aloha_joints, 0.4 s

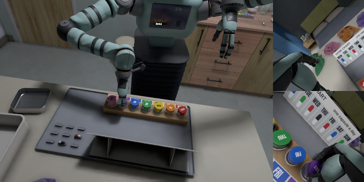R joints 57 63 -59 121 80 -99 109, 451 -204 82, -21 3 -98, 97 -15 -22, 33, tips 13 16 104, 18 61 105, 3 63 105. L joints 122 65 -80 113 118 -100 107, 474 107 390, 0 0 -100, -100 0 0, 81, tips 13 10 103, 18 -89 104, 3 -90 105. Torso joints 245. Base. Camera 1042 -196 721, -71 5 -70, 0 100 7
[2.133, 1.129, -1.393, 1.968, 2.057, -1.737, 1.865, 1.00, 0.013, 0.010, 0.103, 0.018, -0.089, 0.104, 0.003, -0.090, 0.105, 0.996, 1.104, -1.026, 2.117, 1.397, -1.730, 1.901, 0.42, 0.013, 0.016, 0.104, 0.018, 0.061, 0.105, 0.003, 0.063, 0.105, 0.245, 0.000, 0.000, 0.000]

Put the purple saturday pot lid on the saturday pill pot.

[2.134, 1.129, -1.393, 1.969, 2.058, -1.737, 1.865, 1.00, 0.013, 0.010, 0.103, 0.018, -0.089, 0.104, 0.003, -0.090, 0.105, 0.953, 1.111, -1.036, 2.185, 1.261, -1.730, 1.963, 0.23, 0.013, 0.026, 0.102, 0.017, 0.056, 0.104, 0.004, 0.059, 0.104, 0.245, 0.000, 0.000, 0.000]
